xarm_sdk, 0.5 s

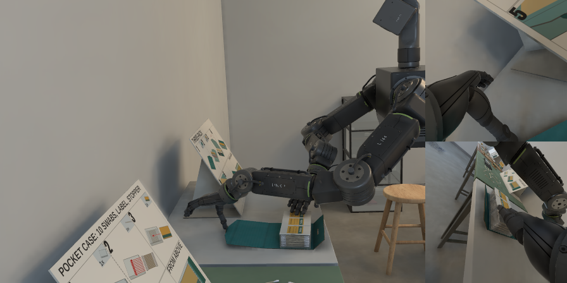R 364 166 21, 6 11 -99, 46 88 13, 24, tips 47 87 62, 22 120 81, 4 127 87, -15 122 82, -34 103 71. L 680 243 27, 29 -7 -96, -92 24 -29, 81, tips 13 23 96, 17 -98 99, 3 -99 100, -10 -99 97, -23 -96 79. Base. Camera 400 1532 532, 18 -96 -19, -98 -17 -7
right.set_servo_cartesian([363.7, 165.8, 20.5, 172.5, 0.2, 152.6])
right.set_gripper_position(251)
right.move_thumb(46.8, 87.3, 62.3)
right.move_index(22.3, 120.2, 80.9)
right.move_middle(3.9, 127.3, 86.9)
right.move_ring(-14.6, 121.7, 81.9)
right.move_little(-33.7, 103.1, 71.5)
left.set_servo_cartesian([680.3, 243.3, 27.2, -162.9, 0.3, -104.7])
left.set_gripper_position(850)
left.move_thumb(12.5, 22.6, 96.4)
left.move_index(17.5, -97.9, 98.7)
left.move_middle(3.3, -98.5, 100.4)
left.move_ring(-10.3, -99.1, 97.3)
left.move_little(-23.5, -96.1, 79.3)
base.move(0.0, 0.0, 0.0)

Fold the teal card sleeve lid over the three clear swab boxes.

right.set_servo_cartesian([363.2, 165.1, 16.9, 173.9, 0.1, 152.6])
right.set_gripper_position(96)
right.move_thumb(47.8, 87.2, 62.7)
right.move_middle(3.8, 115.8, 97.9)
right.move_ring(-14.5, 122.0, 81.8)
left.set_servo_cartesian([666.8, 244.1, 31.5, -162.9, 0.3, -104.7])
left.move_thumb(12.4, 16.0, 100.2)
left.move_index(17.5, -96.9, 99.7)
left.move_middle(3.3, -96.9, 101.3)
left.move_ring(-10.4, -99.0, 97.4)
left.move_little(-23.3, -95.5, 79.4)
base.move(-0.1, 0.0, 0.0)
